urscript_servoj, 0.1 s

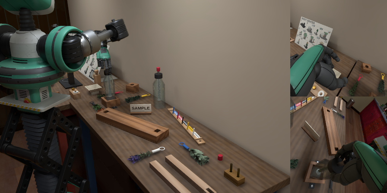R joints 101 16 -109 74 113 -112 -163, 443 -106 213, -1 0 -100, -77 -63 0, 40, tips 15 18 124, 24 73 126, 6 73 126, -10 40 66, -21 39 59. L joints 14 25 -3 133 34 -78 58, 477 135 305, 28 -66 -70, -95 -29 -11, 32, tips 15 -14 124, 15 -79 126, 7 -43 74, -10 -40 66, -21 -39 59. Torso joints 342. Base. Camera -949 -1057 724, 82 42 -38, 44 -90 -4
servoj([1.7566, 0.2788, -1.9018, 1.2898, 1.9767, -1.9596, -2.8531]) # right
rq_move(149) # right
set_thumb([0.015, 0.018, 0.124]) # right
set_index([0.024, 0.073, 0.126]) # right
set_middle([0.006, 0.073, 0.126]) # right
set_ring([-0.010, 0.040, 0.066]) # right
set_little([-0.021, 0.039, 0.059]) # right
servoj([0.2529, 0.4280, -0.0584, 2.3248, 0.5971, -1.3620, 1.0038]) # left
rq_move(171) # left
set_thumb([0.015, -0.014, 0.124]) # left
set_index([0.015, -0.079, 0.126]) # left
set_middle([0.007, -0.043, 0.074]) # left
set_ring([-0.010, -0.040, 0.066]) # left
set_little([-0.021, -0.039, 0.059]) # left
set_torso([0.342])
set_base([0.000, 0.000, 0.0000])

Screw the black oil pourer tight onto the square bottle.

servoj([1.7497, 0.2774, -1.8994, 1.2766, 1.9863, -1.9579, -2.8317]) # right
rq_move(188) # right
set_thumb([0.015, 0.022, 0.123]) # right
set_index([0.024, 0.072, 0.125]) # right
set_middle([0.006, 0.072, 0.125]) # right
set_little([-0.021, 0.039, 0.058]) # right
servoj([0.2532, 0.4280, -0.0578, 2.3231, 0.5980, -1.3613, 1.0030]) # left
set_index([0.015, -0.080, 0.125]) # left
set_middle([0.007, -0.043, 0.075]) # left
set_base([0.000, 0.000, 0.0002])
